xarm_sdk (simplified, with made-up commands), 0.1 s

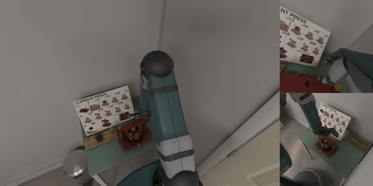R 524 -43 223, 9 17 -98, 93 -38 2, 42, tips 15 19 124, 24 75 125, 6 75 126. Base. Camera 14 143 1014, 64 -26 -72, -38 -93 0
arm.set_servo_cartesian([523.9, -42.9, 222.7, 178.9, -10.9, 68.2])
arm.set_gripper_position(368)
arm.move_thumb(14.8, 18.8, 124.3)
arm.move_index(23.8, 75.5, 125.2)
arm.move_middle(6.4, 75.4, 125.5)
base.move(0.0, 0.0, 0.0)

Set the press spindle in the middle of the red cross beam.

arm.set_servo_cartesian([546.4, 7.3, 215.5, 178.3, -6.8, 79.7])
arm.set_gripper_position(370)
arm.move_thumb(15.0, 18.7, 124.3)
arm.move_index(23.8, 75.6, 124.8)
arm.move_middle(6.5, 75.4, 125.6)
base.move(-0.1, 0.0, 0.0)
